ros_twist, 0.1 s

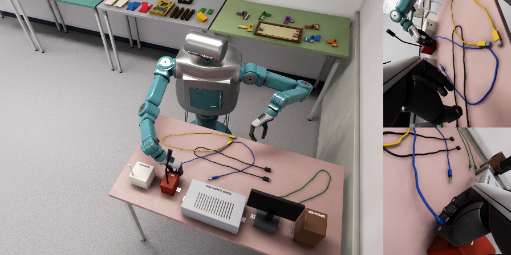R 678 -99 44, 11 0 -99, 7 100 1, 6, tips 19 38 123, 22 59 125, 4 58 124. L 454 311 127, 39 16 -91, -38 93 0, 30, tips 15 -24 124, 21 -69 126, 4 -69 125. Base. Camera 1374 104 1286, -63 -10 -77, -15 99 -1

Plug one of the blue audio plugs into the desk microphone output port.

right_twist: {linear: {x: 0.000, y: 0.000, z: 0.000}, angular: {x: 0.00, y: 0.00, z: 0.00}}
right_gripper: {position: 0.000}
right_thumb: {thumb_x: 0.000, thumb_y: 0.000, thumb_z: 0.000}
right_index: {index_x: 0.000, index_y: 0.000, index_z: 0.000}
right_middle: {middle_x: 0.000, middle_y: 0.000, middle_z: 0.000}
left_twist: {linear: {x: 0.000, y: 0.000, z: 0.000}, angular: {x: 0.00, y: 0.00, z: 0.00}}
left_gripper: {position: 0.030}
left_thumb: {thumb_x: 0.000, thumb_y: 0.000, thumb_z: 0.000}
left_index: {index_x: 0.000, index_y: 0.000, index_z: 0.000}
left_middle: {middle_x: 0.000, middle_y: 0.000, middle_z: 0.000}
cmd_vel: {linear: {x: 0.000, y: 0.000}, angular: {z: 0.00}}
